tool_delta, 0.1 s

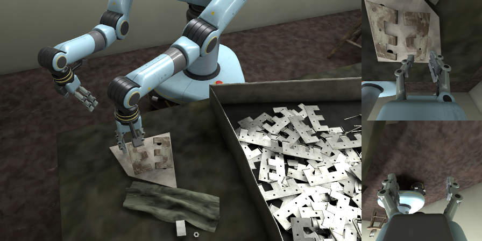R -381 771 790, 8 98 17, -89 0 45, 104. L -156 736 563, -5 100 4, -94 -3 -33, 38. Camera 782, 0 74 67, 100 0 0

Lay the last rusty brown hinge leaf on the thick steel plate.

R500500500 L499500471
